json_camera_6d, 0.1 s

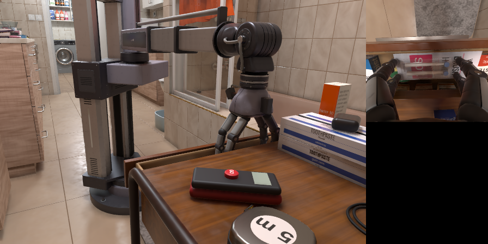R 150 68 597, -1 95 30, 89 -13 44, 119, tips 18 -68 147, 18 67 147, -18 68 147, -18 -68 147. Camera 844, 1 -95 -30
{"arm": {"position": [0.150, 0.068, 0.597], "rotation": [-0.462, -0.269, 0.845, 0.887, -0.127, 0.445], "gripper": 0.119, "thumb": [0.018, -0.068, 0.147], "index": [0.018, 0.067, 0.147], "middle": [-0.018, 0.068, 0.147], "ring": [-0.018, -0.068, 0.147]}}

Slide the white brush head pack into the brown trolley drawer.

{"arm": {"position": [0.150, 0.064, 0.596], "rotation": [-0.462, -0.269, 0.845, 0.887, -0.127, 0.445], "gripper": 0.120, "thumb": [0.018, -0.068, 0.147], "index": [0.018, 0.068, 0.146], "middle": [-0.018, 0.067, 0.147], "ring": [-0.018, -0.067, 0.147]}}
